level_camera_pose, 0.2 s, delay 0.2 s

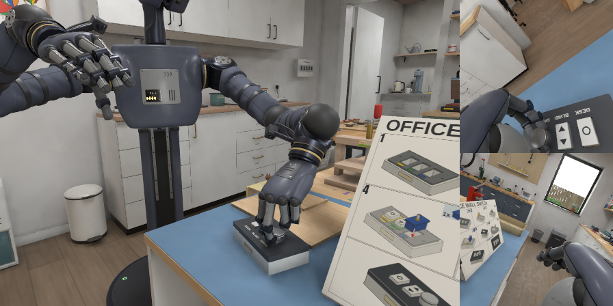R -173 14 429, 49 86 -13, 55 -42 -72, 96, tips 15 -12 123, 21 106 124, 4 106 125, -13 107 122, -28 104 102. L 83 263 475, 0 100 0, 73 0 69, 17, tips 14 -30 124, 25 -61 125, 5 -62 125, -10 -43 56, -22 -41 51. Base. Camera 315, 0 23 97, 100 2 0
R457503357549586487555458428096t500500500i500500500m500500500r500500500l500500500 L521566369500600500573500569017t500500500i500500500m500500500r500500500l500500500 B500500500

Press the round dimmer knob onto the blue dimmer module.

R457504357 L521568369500600500573500569001t503471488i497514495m500514494r500500499l501500500
